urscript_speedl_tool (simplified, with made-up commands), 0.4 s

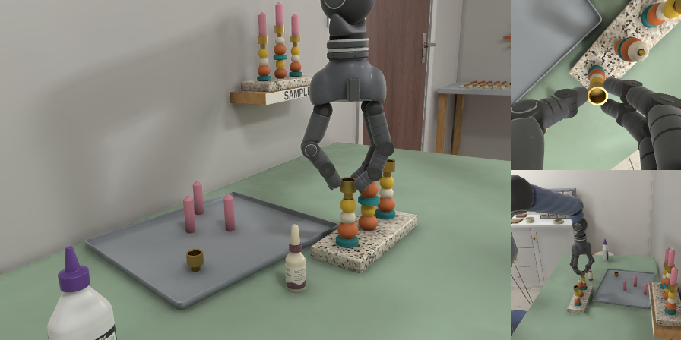R 135 204 669, 1 100 0, 100 -1 0, 16, tips 0 -20 176, 15 19 178, -15 18 178. Base. Camera 343, -1 27 96, 100 4 0

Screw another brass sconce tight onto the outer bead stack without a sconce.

speedl(in_tool([0.002, 0.001, 0.001, 0.00, 0.00, 1.78]), a=5)
rq_move(253)
set_thumb([0.000, 0.000, 0.000])
set_index([0.000, 0.000, 0.000])
set_middle([0.000, 0.000, 0.000])
set_base([0.000, 0.000, 0.000])
